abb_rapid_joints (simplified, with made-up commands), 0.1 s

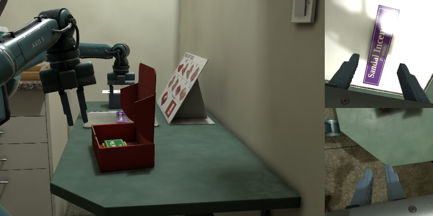R joints 109 57 -77 120 106 -104 -33, 377 -220 983, 16 2 -99, 97 15 16, 21. L joints 120 62 -119 83 -76 90 -72, 484 424 883, -1 0 -100, 100 1 -1, 64. Torso joints 244. Base. Camera 467 -985 1185, 13 96 -23, 99 -13 1
T_ROB_R: MoveAbsJ [109.1,57.2,-77.3,120.1,106.2,-103.9,-33.0], v10, fine, tool0;
T_ROB_R: g_MoveTo 21.0;
T_ROB_L: MoveAbsJ [119.6,62.4,-118.8,83.2,-76.3,89.8,-72.4], v10, fine, tool0;
T_ROB_L: g_MoveTo 63.7;
Set_torso [243.7];
Set_base [0.0,0.0,0.0];

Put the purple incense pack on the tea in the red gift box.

T_ROB_L: MoveAbsJ [119.3,62.3,-118.9,83.2,-76.6,89.5,-72.2], v20, fine, tool0;
